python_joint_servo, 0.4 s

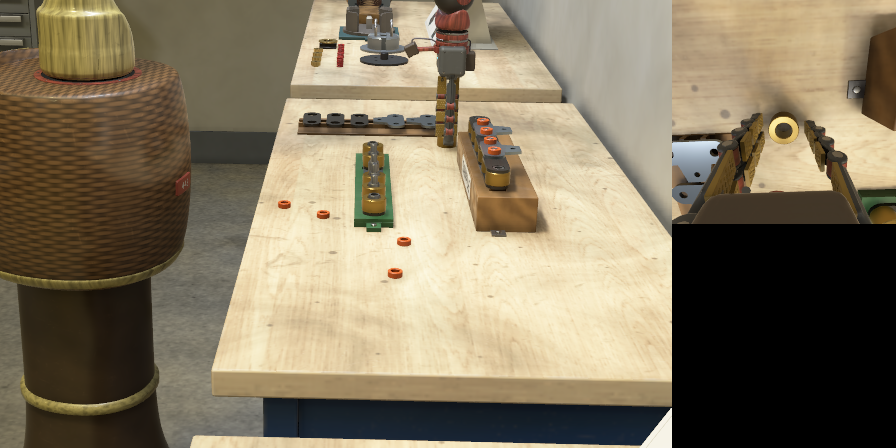R joints -38 50 22 62 1 45 26, 601 456 32, 0 1 -100, 21 -98 -1, 54. Torso joints 328. Base. Camera 891 -1743 623, -22 92 -34, 97 23 1
arm.servo_j([-0.671, 0.869, 0.388, 1.084, 0.009, 0.790, 0.450])
arm.gripper.move(0.054)
torso.move(0.328)
base.move(0.000, 0.000, 0.000)

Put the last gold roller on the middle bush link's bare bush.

arm.servo_j([-0.671, 0.877, 0.391, 1.081, 0.009, 0.781, 0.449])
